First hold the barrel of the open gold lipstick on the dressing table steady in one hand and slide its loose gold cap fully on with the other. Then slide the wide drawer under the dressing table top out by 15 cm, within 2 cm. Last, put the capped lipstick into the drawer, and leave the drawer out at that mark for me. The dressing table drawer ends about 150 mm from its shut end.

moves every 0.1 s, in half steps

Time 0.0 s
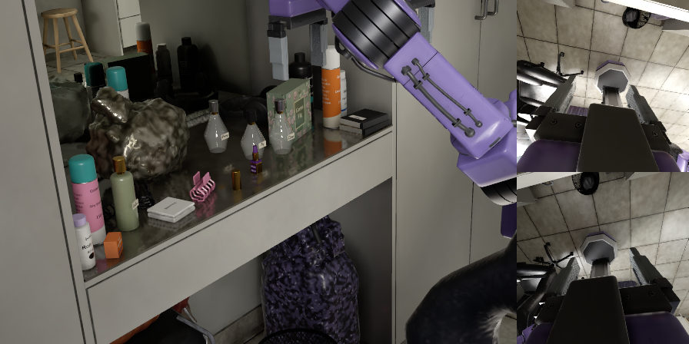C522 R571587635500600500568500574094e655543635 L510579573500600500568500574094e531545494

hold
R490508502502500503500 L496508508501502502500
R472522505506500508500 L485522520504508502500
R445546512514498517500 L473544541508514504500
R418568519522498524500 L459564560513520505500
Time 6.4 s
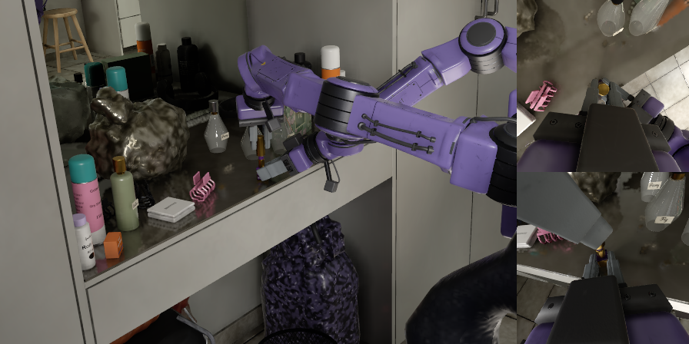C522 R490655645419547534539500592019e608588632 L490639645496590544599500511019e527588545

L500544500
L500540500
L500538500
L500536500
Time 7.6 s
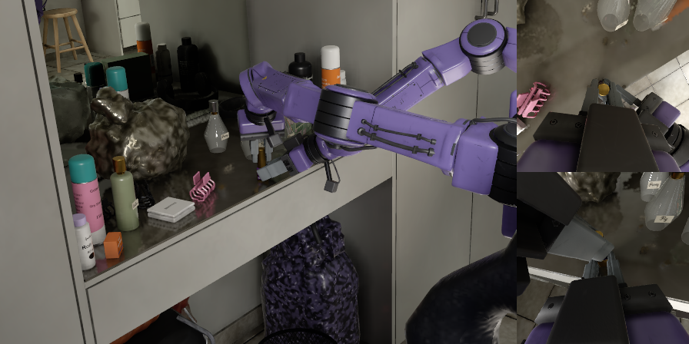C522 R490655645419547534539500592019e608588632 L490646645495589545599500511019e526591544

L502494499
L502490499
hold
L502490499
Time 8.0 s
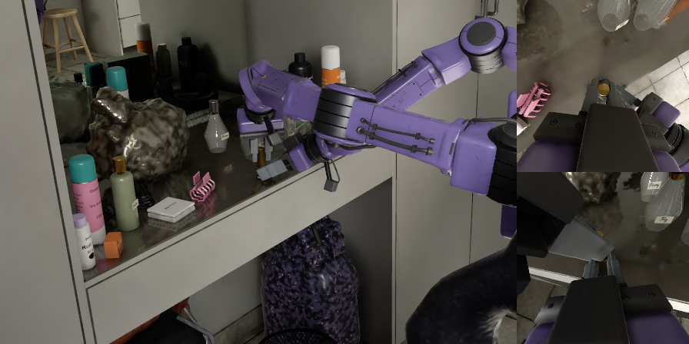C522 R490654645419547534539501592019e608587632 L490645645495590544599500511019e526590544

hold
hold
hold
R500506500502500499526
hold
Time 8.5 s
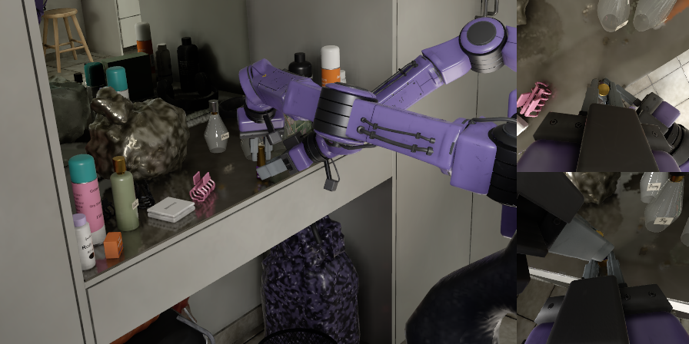C522 R490654645418547534539501592019e608587632 L490645646495590544599500511019e526590544

hold
hold
R508494497
R520480491500502503500
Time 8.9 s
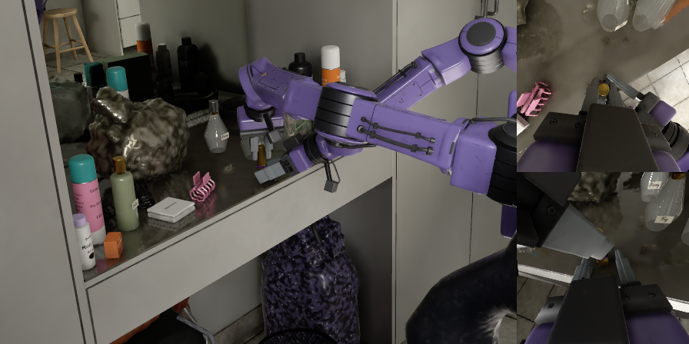C522 R490655645419547534539500592045e608587632 L490644645496590544599500511019e527590545

R539468492499504508500e532474531
R557460494496508515500e549470546
R571460507494512523500e559480556 L500496500e499504498
R575464516493516532500e563494558 L500488500e499500498
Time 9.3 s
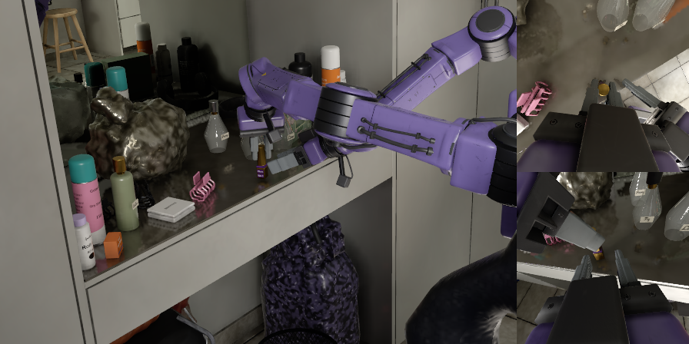C522 R498650644417543537542504591045e614583638 L490644645496590544599500511019e526590545

R577470526493520539500 L500482500e499500498
R575474530491522543500 L500476500
R576478532491522546500 L500478500
R575484533489522547500
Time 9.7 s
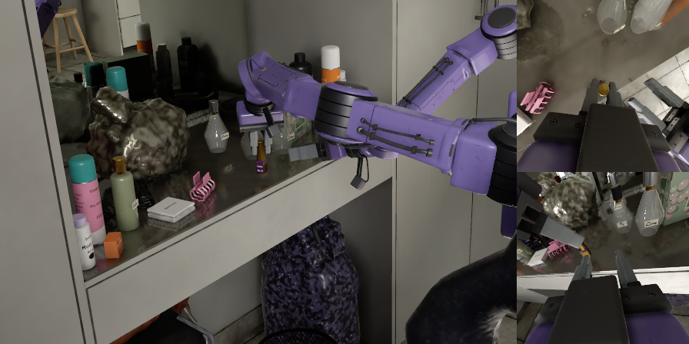C522 R511645649414524545550519584045e623584646 L490641645496590544599500511019e526590545

R575494533486520546505
R571504531483518546500
R569516529481514545512
R567528526478510545500
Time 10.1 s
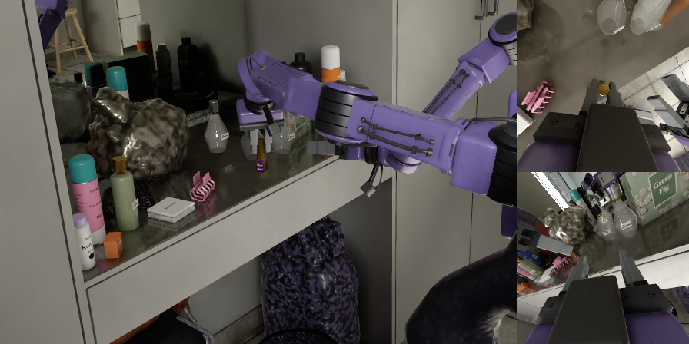C522 R522646654415508552551539577059e630589651 L490641645496590544599500511019e527589545

R565538523475506544510e539562524
R561546521473502546500
R558552520472500544509
R558558520472500544500
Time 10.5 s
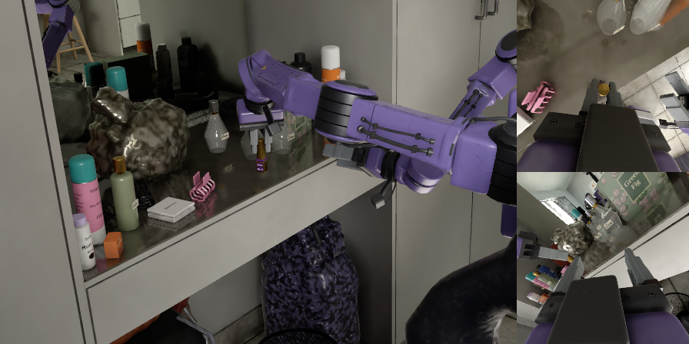C522 R530651657415497553541559570078e635599654 L490640645496590544599500511019e527589545

R557560521472500544509
R555560523472500544500
R549560524472498544507
R543562526472498544500
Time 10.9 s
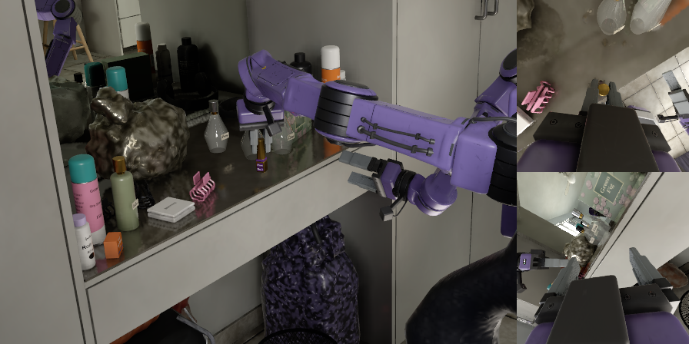C522 R540662661418484554523579557094e638609655 L490641645496590544599500511019e527589545

R535564529472498544500
R527566532472500544500
R520568535471500542500
R512570538471500542500
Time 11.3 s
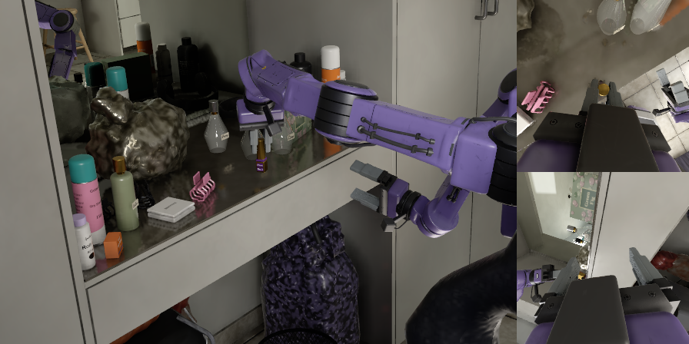C522 R544672667422474557503590544094e637619651 L490641645496590544599500511019e527589545

R506572540471498542500
R503572542473500541500
R502566538475500537500
R503556532477500533500
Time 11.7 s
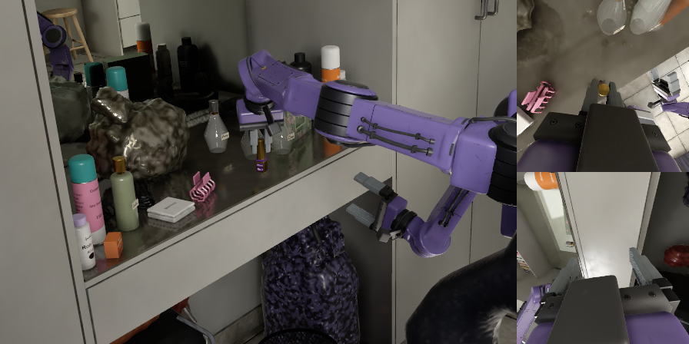C522 R544682672428467561484593532094e632632643 L490641645496590544599500511019e527589545

R502540523481500525500
hold
hold
hold
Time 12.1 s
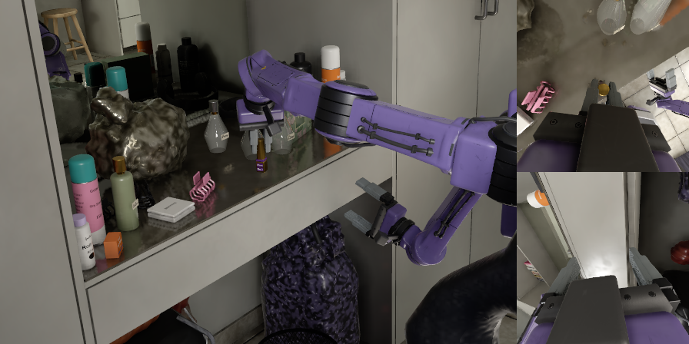C522 R544687675431464563474593524094e630638637 L490641645496590544599500511019e527589545

hold
hold
R491500509
R483500517
R472500527
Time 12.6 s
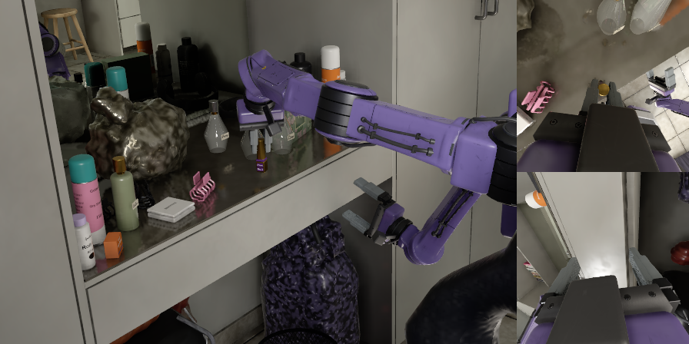C522 R543687677431464563474593524094e629638636 L490641645496590544599500511019e527589545

R467498533
R463498534
R467496530
R476490522
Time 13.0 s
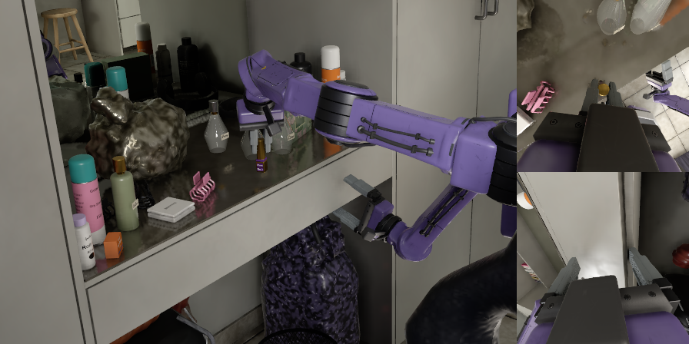C522 R537687682432464563474593524094e626641630 L490641645496590544599500511019e527589545

R489484512
R493476507
R496472505
R501470502
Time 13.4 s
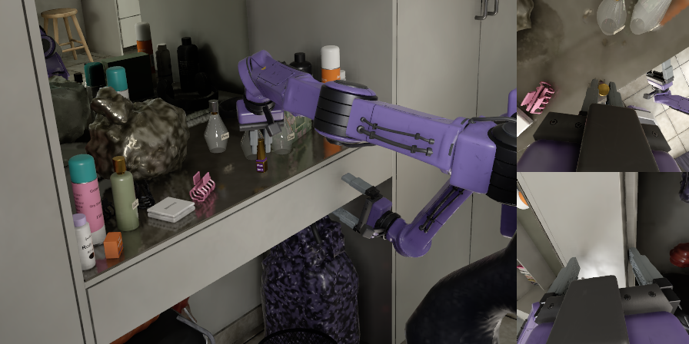C522 R537687682430467564476594523094e626639633 L490641646496590544599500511019e527589545

R507472495e511488519
R517474486
R529484475
R545484456
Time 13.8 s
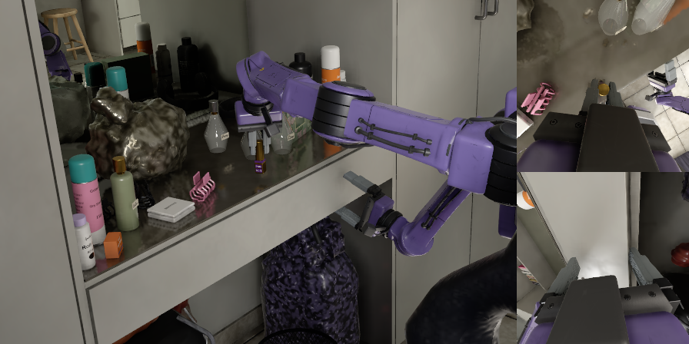C522 R538685681431467564476594522094e628637637 L489641646496590543599499511019e526589545

R562484442 L505492494
R569482435
R569482432
R571482433e540488528
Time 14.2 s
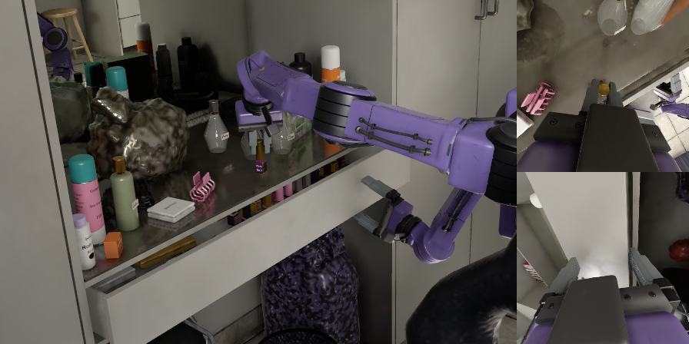C522 R549685671431467564476594522094e633634643 L490641646496590543599499511019e527589545

R571484433
R571484433 L505492494
R569484435
R560484443
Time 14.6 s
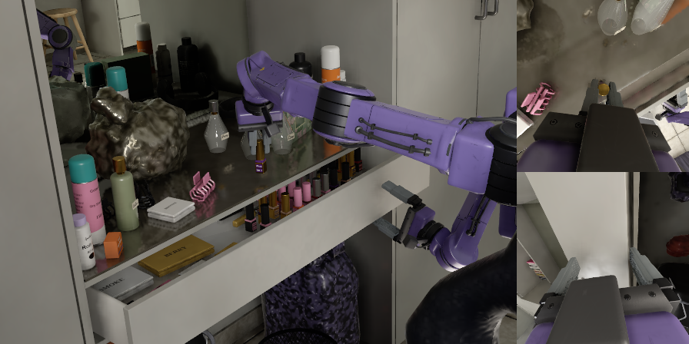C522 R559685661431467564476594522094e639633646 L490641646496590543599499511019e527589545

R548484454
R531484468
hold
hold
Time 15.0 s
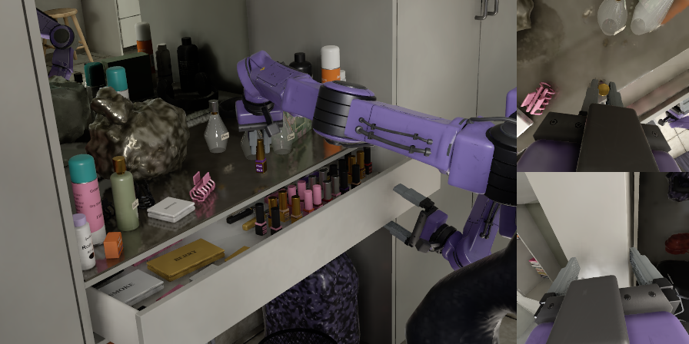C522 R564685657431467564476595522094e642633647 L490641646496590543599499511019e527589545

hold
hold
R504492495 L519492482501492502500
R505502494 L536490468501486502500
R512514489 L563488446501478502500
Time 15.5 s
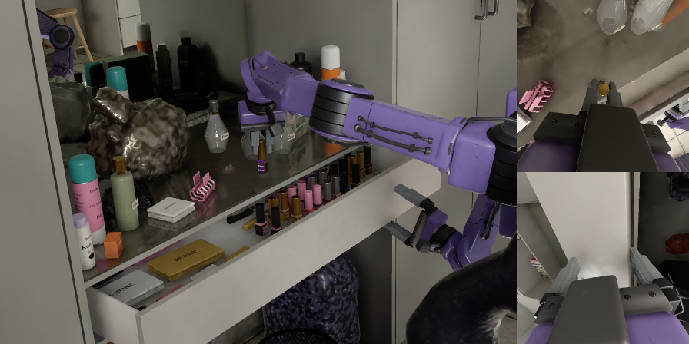C522 R564685657431466564475594523094e642634647 L491641645494590543599500514019e524587542

R522526480 L583494430500472500500
R538530464 L589516425499468498500e473430424
R549526456 L584544429499464498500e485446444
R547516455 L559578449499462498500
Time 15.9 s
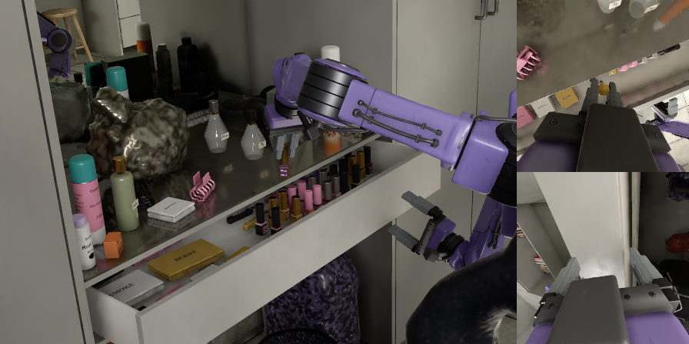C522 R569688653432464563474593524094e643637644 L504642635486590542596501529019e520576529

R540508462 L533604467499462498500
R526504474 L516622484499464498500
L504630492499466498500e513536542
L499624496500470500500
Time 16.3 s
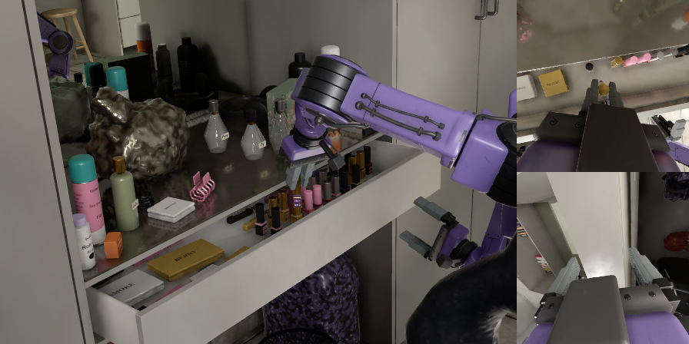C522 R574690648431465564474593524094e646639644 L508660630479590538588500548019e521577532

L498612497500476500500
L499586498503482500500
L502564499502488499500
L500542500
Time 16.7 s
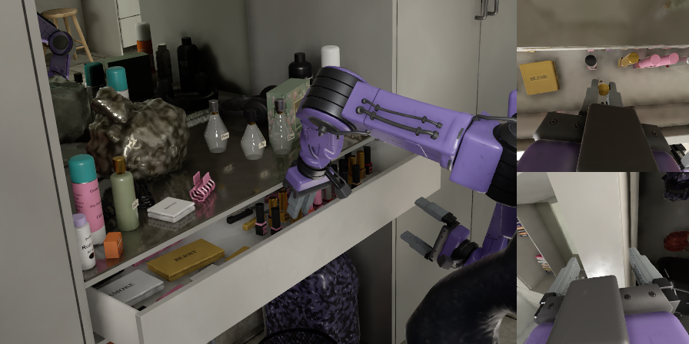C522 R574690648431464564474593524094e647639644 L508675630475590536581500558019e523583538

L500528500
hold
L500508500
hold
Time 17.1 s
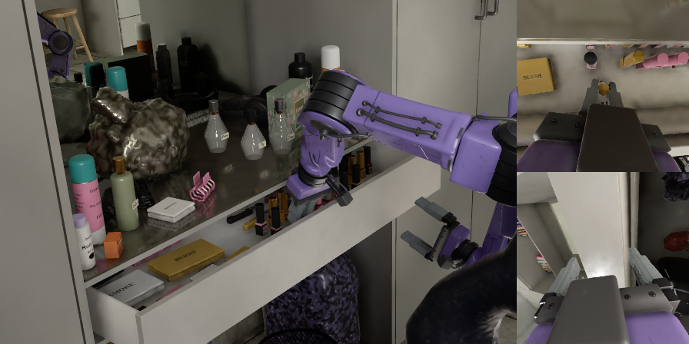C522 R574690648432464564474593524094e647639644 L508678630474590536581499559019e523584539

hold
L500504500498500501521
hold
hold
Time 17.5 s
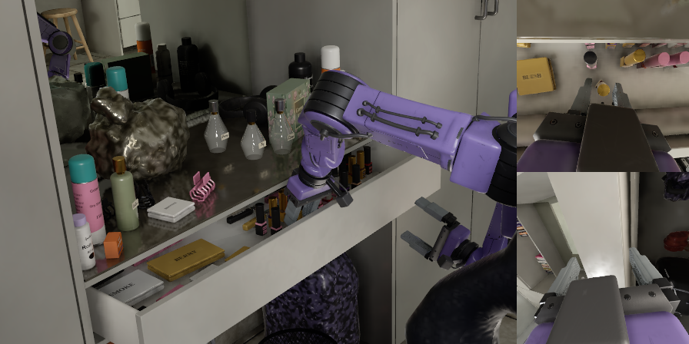C522 R574690648432464564474593524094e647640644 L508679630474590535581500559040e524585540

L500498500500500500500
L499494498
L499482498e495494493
L500464500e495482486
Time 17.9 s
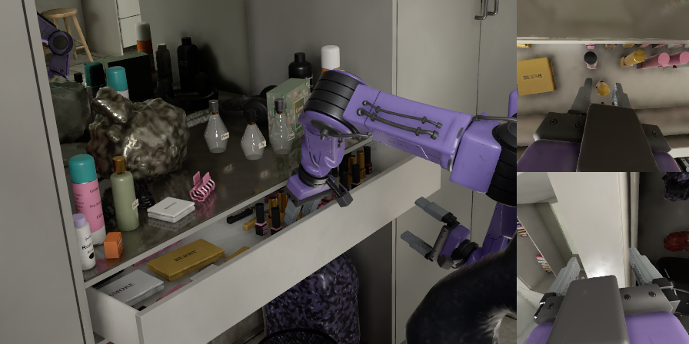C522 R574690648432464564474593524094e647639644 L508678630474590535581500559040e523584539

L502438499e493470480
L503414498500500500512e494456475
L507394493e497442468
L510382490500500500524e499436464
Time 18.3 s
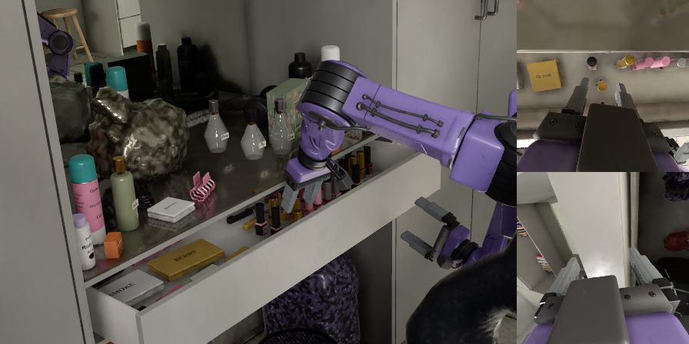C522 R574690648432464564474593524094e647639644 L508667630474590536581500559052e522578536

L515376487e502434462
L519376485500500500506e504436461
L516392484
L514414488
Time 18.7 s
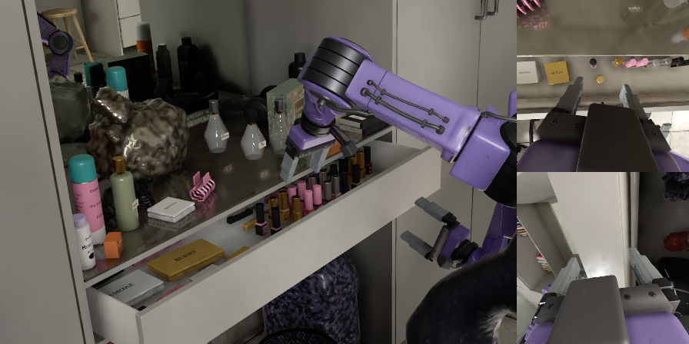C522 R574690648432464564474593524094e647640644 L511648628474590536581500559070e523568530

L507446493
hold
L502490499
hold
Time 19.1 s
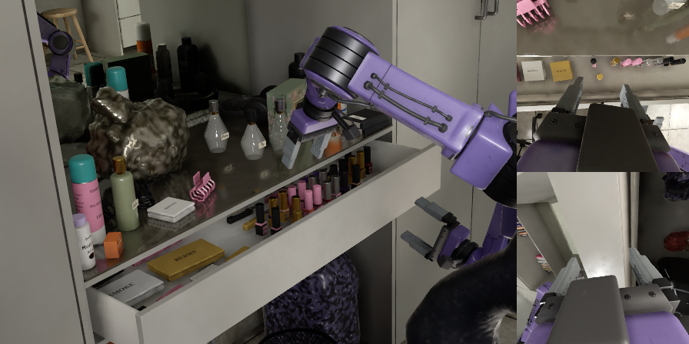C522 R574690648432464564474593524094e647640644 L512641627474590536581500559070e524565528

hold
hold
hold
hold
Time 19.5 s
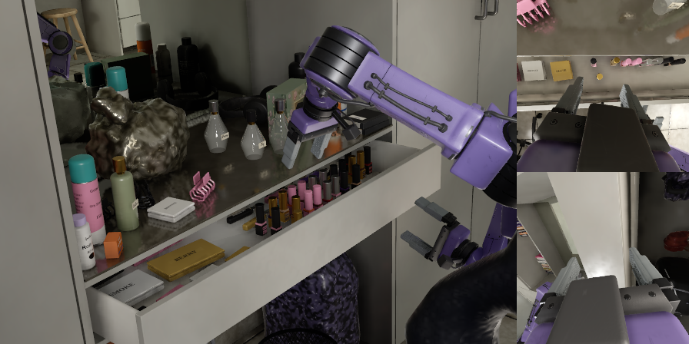C522 R574690648432464564474593524094e647639644 L512641627474590536581500559070e524565528

hold
hold
hold
hold
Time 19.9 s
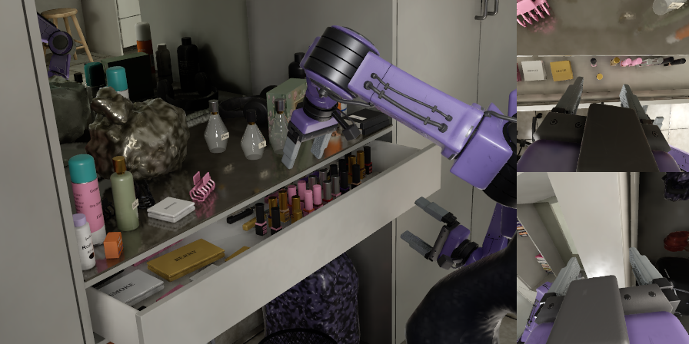C522 R574690648432464564474593524094e647639644 L512641627474590536581500559070e524565528

done
